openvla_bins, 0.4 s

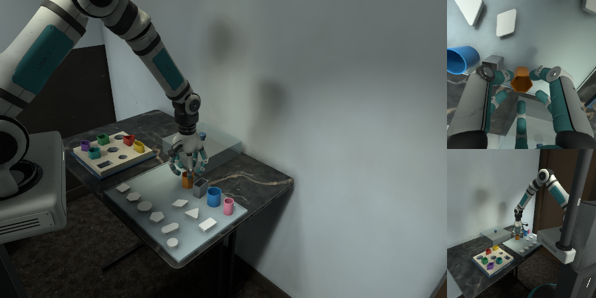R -124 70 1087, -4 86 51, -23 -51 83, 56, tips 0 -36 146, 34 -11 147, 21 29 146, -21 29 147, -35 -11 147. Base. Camera 1455, 4 -86 -51

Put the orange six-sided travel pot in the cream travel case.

127 142 137 128 128 128 79 128 131 128 124 130 128 126 126 127 130 125 128 132 130 128 128 128 128
